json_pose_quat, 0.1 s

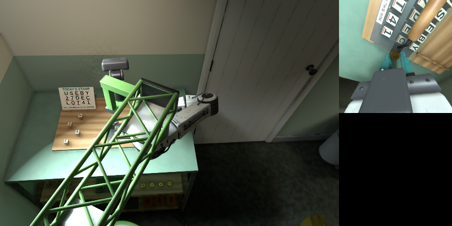R 624 192 85, 0 0 -100, 38 93 0, 29. Base. Camera -98 -224 1266, 57 21 -79, 41 -91 6
{"arm": {"position": [0.624, 0.192, 0.085], "rotation": [0.001, 0.192, 0.981, 0.000], "gripper": 0.029}, "base": [0.000, 0.000, 0.000]}

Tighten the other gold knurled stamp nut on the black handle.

{"arm": {"position": [0.625, 0.195, 0.085], "rotation": [0.000, -0.006, 1.000, 0.001], "gripper": 0.016}}
